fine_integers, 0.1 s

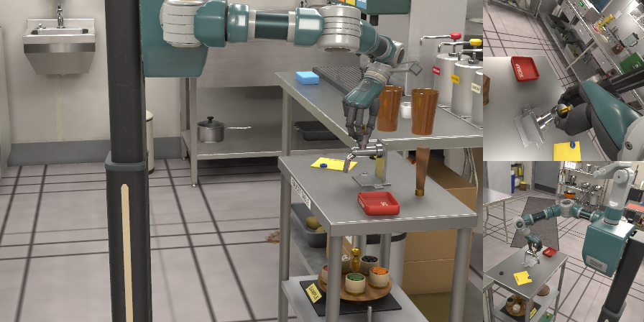R 507 -14 131, -1 0 -100, -75 -66 0, 24, tips 16 27 124, 24 67 125, 6 66 126, -10 41 58, -21 40 53. Base. Camera 116 -1923 652, 4 95 -30, 100 -4 1
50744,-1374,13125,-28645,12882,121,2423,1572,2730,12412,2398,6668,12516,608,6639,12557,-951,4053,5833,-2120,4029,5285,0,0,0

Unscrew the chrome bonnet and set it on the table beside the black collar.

50872,-1430,13178,-31026,5311,-38,934,1590,3894,12172,2297,5992,12329,602,5844,12295,-953,4134,5680,-2104,4089,5218,6,-3,-1
